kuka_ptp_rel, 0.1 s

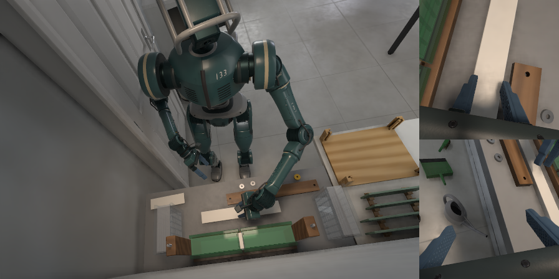R joints -27 18 -18 121 -145 50 -91, 292 -73 46, 42 60 -68, 83 5 56, 110. L joints 36 28 -51 77 -112 66 -52, 495 99 43, 7 -49 -87, -99 -16 1, 36. Torso joints 488. Base. Camera 676 128 1076, -47 -16 -87, -4 99 -16

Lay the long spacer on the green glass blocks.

L: PTP_REL {A1 -0.07, A2 -0.41, A3 -0.17, A4 -0.89, A5 0.04, A6 -0.40, A7 -0.60}
